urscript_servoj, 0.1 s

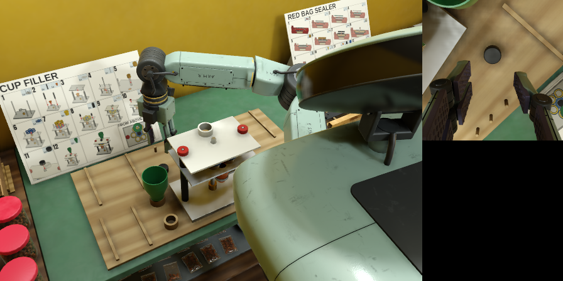R joints 33 106 -82 99 -72 95 113, 699 159 136, 0 0 -100, 71 70 0, 48. Torso joints 617. Base. Camera -91 338 864, 68 -29 -67, -38 -93 2
servoj([0.5786, 1.8582, -1.4386, 1.7299, -1.2649, 1.6547, 1.9717])
rq_move(153)
set_torso([0.617])
set_base([0.000, 0.000, 0.0000])

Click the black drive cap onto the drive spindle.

servoj([0.5886, 1.7939, -1.4870, 1.7790, -1.3363, 1.6040, 1.9952])
